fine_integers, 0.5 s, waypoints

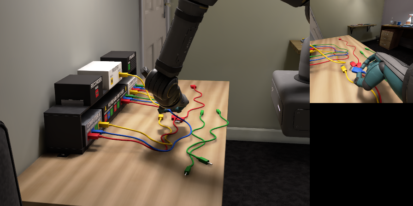R 451 -138 806, 46 -54 -70, -78 -63 -3, 5, tips 15 27 90, 15 52 91, 6 38 53. Base. Camera 283 1009 1165, 17 -95 -28, -98 -17 -1
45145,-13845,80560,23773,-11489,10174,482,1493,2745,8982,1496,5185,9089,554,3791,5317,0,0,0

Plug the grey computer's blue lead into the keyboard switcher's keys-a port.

51187,-12625,81029,28257,-4122,11852,0,1539,3570,8540,1658,4294,8654,554,3771,5301,-1,-7,0
